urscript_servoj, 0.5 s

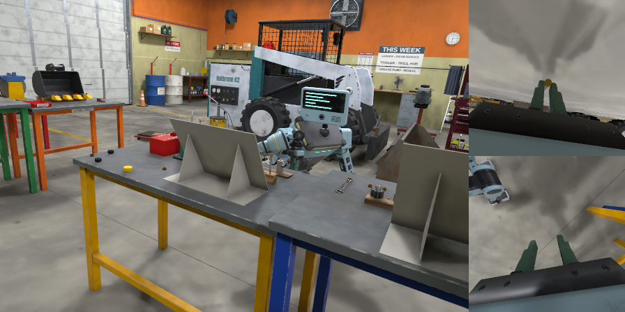R joints 105 82 -25 139 113 -115 -22, 377 -357 696, 0 -1 -100, 99 -14 1, 40. L joints 56 29 -93 54 21 -70 2, 180 431 37, -21 68 -70, -95 -30 0, 11. Torso joints 52. Base. Camera 1778 -1604 1269, -83 49 -27, 49 87 6
servoj([1.8308, 1.4258, -0.4381, 2.4245, 1.9663, -2.0005, -0.3911]) # right
rq_move(162) # right
servoj([0.9750, 0.5114, -1.6232, 0.9344, 0.3579, -1.2236, 0.0311]) # left
rq_move(228) # left
set_torso([0.052])
set_base([0.000, 0.000, 0.0000])

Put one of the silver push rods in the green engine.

servoj([1.8323, 1.4252, -0.4374, 2.4241, 1.9677, -2.0020, -0.3904]) # right
servoj([1.0268, 0.7965, -1.6050, 1.4692, 0.4075, -1.3999, 0.1213]) # left
rq_move(255) # left
